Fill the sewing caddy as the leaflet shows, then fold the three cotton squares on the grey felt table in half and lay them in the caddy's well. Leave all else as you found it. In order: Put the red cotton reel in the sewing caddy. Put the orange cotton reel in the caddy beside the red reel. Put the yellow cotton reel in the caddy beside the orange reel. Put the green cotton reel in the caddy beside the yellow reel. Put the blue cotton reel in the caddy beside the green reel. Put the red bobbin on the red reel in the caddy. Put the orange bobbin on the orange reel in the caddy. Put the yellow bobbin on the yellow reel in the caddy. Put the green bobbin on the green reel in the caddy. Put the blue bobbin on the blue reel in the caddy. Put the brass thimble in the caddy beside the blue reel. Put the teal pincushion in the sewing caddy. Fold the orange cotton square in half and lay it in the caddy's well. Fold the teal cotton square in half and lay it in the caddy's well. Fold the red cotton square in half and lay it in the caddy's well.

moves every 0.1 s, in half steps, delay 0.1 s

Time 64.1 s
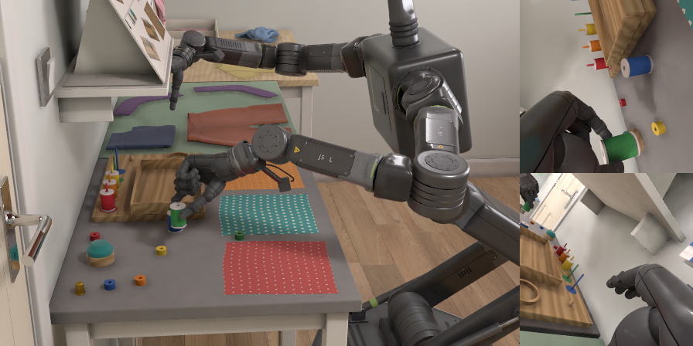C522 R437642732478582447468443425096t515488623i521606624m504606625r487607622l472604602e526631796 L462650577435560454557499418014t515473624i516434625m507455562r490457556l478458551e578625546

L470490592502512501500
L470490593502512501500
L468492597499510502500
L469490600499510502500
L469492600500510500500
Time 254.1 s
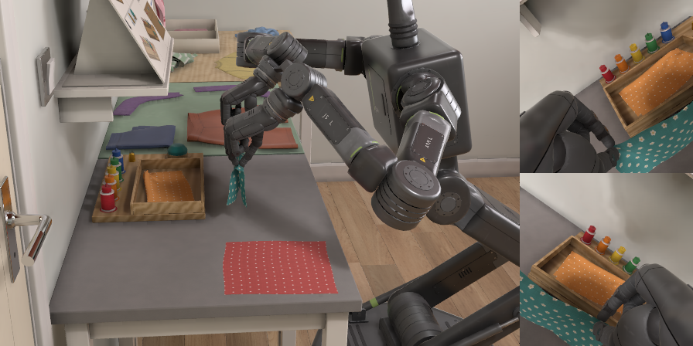C522 R487640653491598484402488483000t516539624i516554624m507545565r490543558l479541552e498611740 L490640612488598514599512500000t516459623i516445624m507455563r490457556l478458551e565632550

R476494544 L478492545
R474494544 L475494542
R475496537 L473496537
R469496531 L469498531
R464498525 L466498525
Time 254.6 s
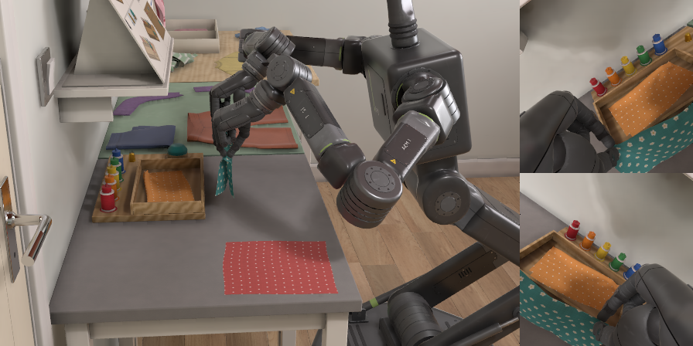C522 R480639663491598484402488483000t516539624i516554624m507545565r490543558l479541552e500611752 L483639623488598513599512500000t516459623i516445624m507455563r490457556l478458551e550635558

R460500519501500498500 L462500520500500500500
R457502515 L457502515501500498500
R456506508501500498500e501518503 L456506508
R458510503 L456508502501500498500
R460514499499500497500 L460512497
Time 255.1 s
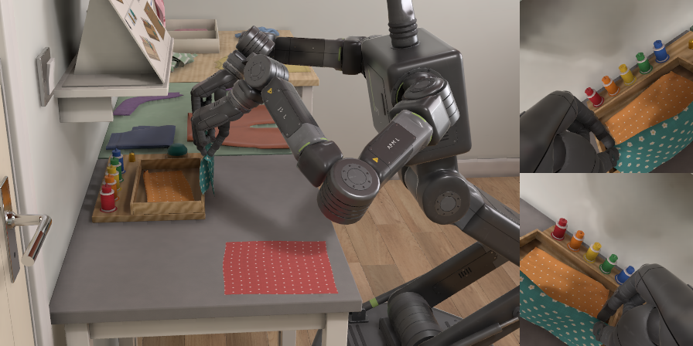C522 R469640667493599485402490483000t516539624i516554624m507545565r490543558l479541552e501613756 L472640626490599514599510500000t516459623i516445624m507455563r490457556l478458551e542636564

R460520497 L463520496
R462524498501500498500 L464524499499500497500
R467524498 L464526499
R471524497499500497500 L468524498
R477524499 L475524499500500500500
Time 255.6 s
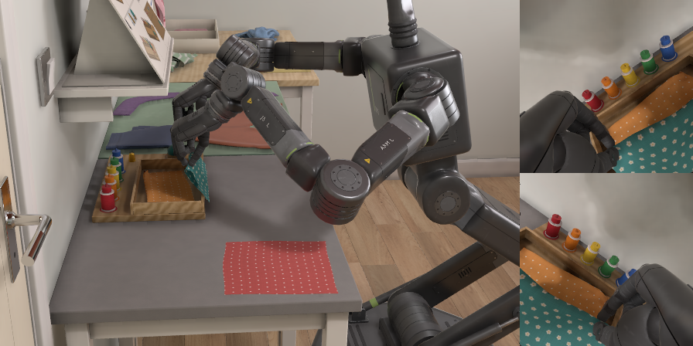C522 R459646666495599485402492482000t516539624i516554624m507545565r490543558l479541552e500617754 L462646625492599514600508500000t516459623i516445624m507455563r490457556l478458551e538638568

R482520502 L483520500
R487516501 L489514500
L496506500500500500500
L499500502
hold
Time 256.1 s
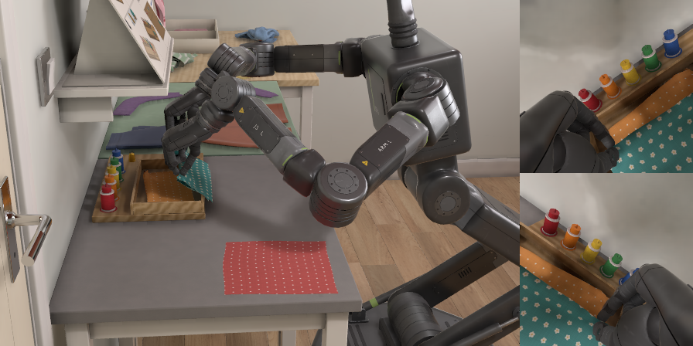C522 R455651665496599485402493482000t516539624i516554624m507545565r490543558l479541552e500620754 L458651625493599514600507499000t516459623i516445624m507455563r490457556l478458551e538640569

R501498503
R501498503
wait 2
R497500501 L497500501
R489506500501500498500 L489504500501500498500
R481512499 L481512499
R475516499501500496500 L474514496499498497500
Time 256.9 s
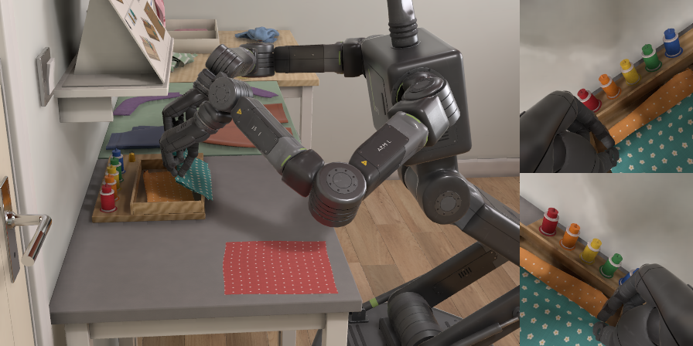C522 R453652665496599485402494483000t516539624i516554624m507545565r490543558l479541552e500621753 L457652625494599514600506499000t516459623i516445624m507455563r490457556l478458551e537640570

R473518498e497502486 L471518497500498496500
R471518497499502497500e497502486 L470516499e486496514
R471518497499502497500 L473518498501500498500
R470518499 L471516497501500498500
R471518497501500498500 L470518499500500496500
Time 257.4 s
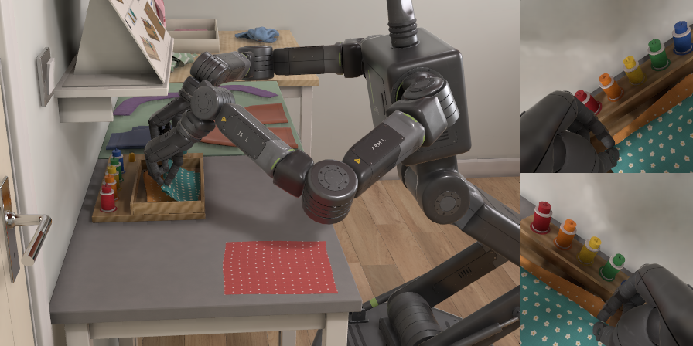C522 R445657664499599485401497483000t516539624i516554624m507545565r490543558l479541552e500622750 L449657624497599515600503500000t516459623i516445624m507455563r490457556l478458551e534640573

R468518498500500496500 L468518498
R473518498 L473516498501500498500
R478518500 L479518498501500498500
R485514500500500500500 L485514500
R490512503501500498500 L491512501
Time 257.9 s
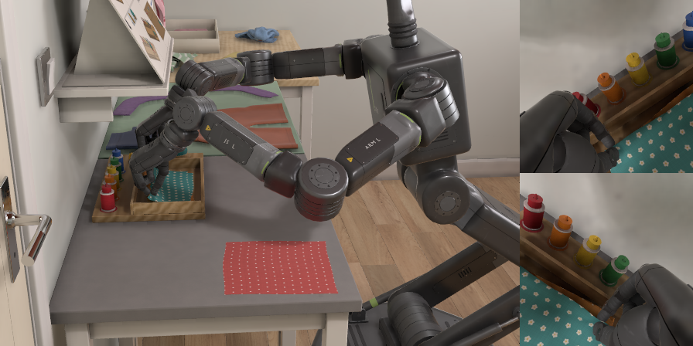C522 R438662664502599485401499483000t516539624i516554624m507545565r490543558l479541552e499624745 L442662623500599515600500500000t516459623i516445624m507455563r490457556l478458551e531641577

R496508500 L496506500
hold
hold
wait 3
R506494502t500502499i500498499m499499501r500499501l500500501 L504496501t500493498i501507498l500500501
R508492501t500497500i500503500m499498504r500499502 L506494502499500497500t500501500i500501500m500501504r500501504l501501503
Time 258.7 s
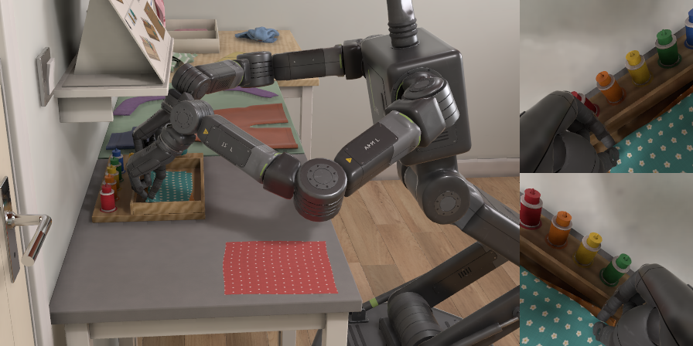C522 R437664664503599486401500483000t516539624i516554624m507545565r490543558l479541552e499625744 L441664623500599515600500500000t516459623i516445624m507455563r490457556l478458551e530641578

Rt500491501i499509501m500497506r500498506l501499505 L506494502t499510501i499493501m500501509r500503508l501502507
R504494501t499494501i499506501m500500507r500499504l500499504 L503494503t499509501i499494501m500500507r500502505l501501505
R504484501t500491501i499509501l500499502 L504486501t500512501i499490501m500500503l500501502
R504472501t500497500i499503500m500501503r500500502l500500502 L504472501t500505501i499496501m499500502r500500502l500500502
R507460503499500502500t500493500i499507500 L508458501499500502500t500506500i499494500m499500502
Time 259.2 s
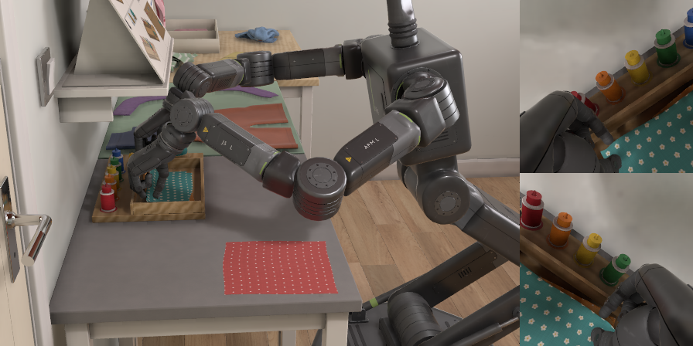C522 R438663664503599486401500483006t515532624i516562625m506543573r490541563l478540557e499624745 L441663623501599515600499500007t515469624i515438625m507456571r490460562l479460557e530641578

R516456504499500504500t500499500i500502500r500500502 L516454502500500504500t500503500i500497500m500500502
R528454505t500495500i500506500r500500502l500500501e500476515 L528454500t500504500i500495500m500500502r500500502l500500501
R538458506500500504500t500498500i500502500 L538458502499500504500i500498500
R543464506t500496500i500504500 L544464502499500504500t500503500i500497500
R545474505499498502500l500499501 L547472501t500503500i500497500
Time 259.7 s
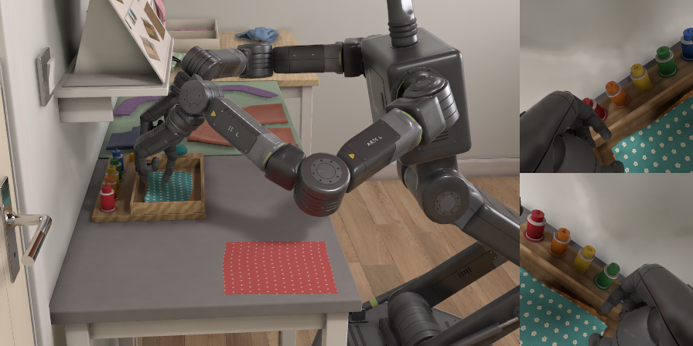C522 R443652664500599485401497483016t515525624i515568625m507543574r490540566l478540559e499619748 L446652623498599514600502500017t515475624i515431625m506456574r490460566l478460559e531637575

R546478503t500497500i500503500 L548478499
R548482504500500500500 L548482497
R549486502 L548486499
R544488502 L545490500
R536492501 L537494499
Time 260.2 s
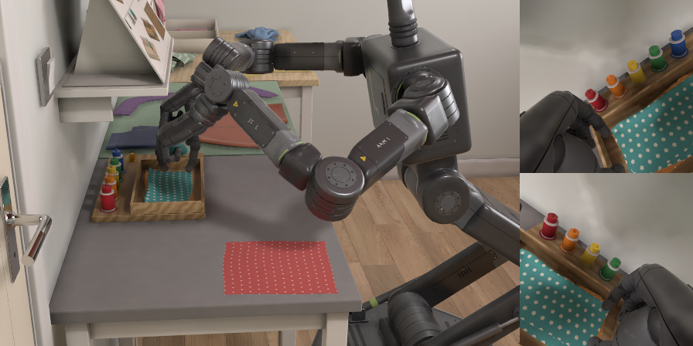C522 R455647665499599485402496483021t515522624i515572625m507543574r490540566l478539560e500618752 L458647622497599514600503500021t515478624i515428625m506456574r490460566l478460559e537637569

R527496502 L526496499e515496484
R514498501 L515496500
L506496502
hold
hold
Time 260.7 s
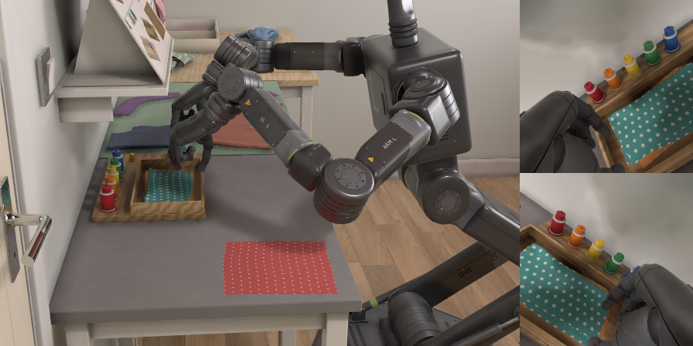C522 R460647665499599485402496483021t515522624i515572625m507543574r490540566l478539560e500618753 L464647622497599514600503500021t515478624i515428625m506456574r490460566l478460559e540637566

hold
B499503500
R504498501 B498511500
B496524499
B493536499
